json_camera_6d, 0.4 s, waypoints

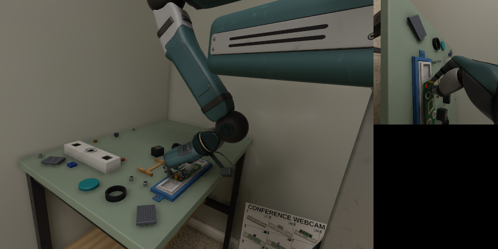R -31 150 567, -11 68 73, -99 -6 -10, 4, tips 15 32 124, 16 60 126, 6 44 74. Base. Camera 1133, 8 -96 -26
{"arm": {"position": [-0.031, 0.150, 0.567], "rotation": [0.024, 0.733, -0.679, -0.993, -0.059, -0.098], "gripper": 0.004, "thumb": [0.015, 0.032, 0.124], "index": [0.016, 0.060, 0.126], "middle": [0.006, 0.044, 0.074]}, "base": [0.000, 0.000, 0.000]}

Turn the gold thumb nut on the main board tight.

{"arm": {"position": [-0.032, 0.149, 0.570], "rotation": [-0.525, 0.240, -0.817, -0.849, -0.216, 0.482], "gripper": 0.000, "thumb": [0.019, 0.045, 0.121], "index": [0.018, 0.049, 0.122], "middle": [0.006, 0.044, 0.070]}, "base": [0.000, 0.000, 0.000]}
